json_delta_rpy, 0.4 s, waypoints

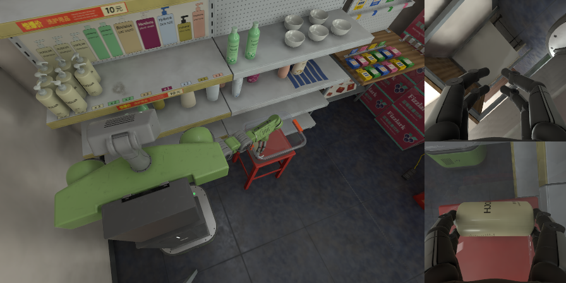R 257 -650 587, 2 34 -94, 100 -6 0, 126, tips 19 -73 146, 18 72 146, -18 73 146, -18 -75 145. L -67 234 452, -97 14 -19, 4 -71 -71, 20, tips 18 18 146, 18 -18 147, -18 -18 147, -18 18 147. Base. Camera -271 -135 1863, 45 -16 -88, -34 -94 0

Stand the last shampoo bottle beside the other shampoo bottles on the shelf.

{"right": {"position": {"x": -6.0, "y": -26.6, "z": 7.1}, "rotation": {"roll": -9.4, "pitch": 0.7, "yaw": 2.6}, "grip": 0.91, "thumb": {"thumb_x": -0.6, "thumb_y": 16.7, "thumb_z": 4.3}, "index": {"index_x": 0.0, "index_y": -27.4, "index_z": 5.4}, "middle": {"middle_x": 0.0, "middle_y": -29.2, "middle_z": 6.4}, "ring": {"ring_x": 0.0, "ring_y": 31.8, "ring_z": 6.8}}, "left": {"position": {"x": -0.2, "y": 0.3, "z": 0.0}, "rotation": {"roll": -0.1, "pitch": 0.0, "yaw": 0.0}, "grip": 0.15, "thumb": {"thumb_x": 0.0, "thumb_y": -0.1, "thumb_z": 0.0}, "index": {"index_x": 0.0, "index_y": 0.5, "index_z": -0.4}, "middle": {"middle_x": 0.0, "middle_y": -0.3, "middle_z": 0.1}, "ring": {"ring_x": 0.0, "ring_y": -0.1, "ring_z": -0.3}}, "base": {"forward": 0.0, "left": -0.2, "turn_left": 0.0}}
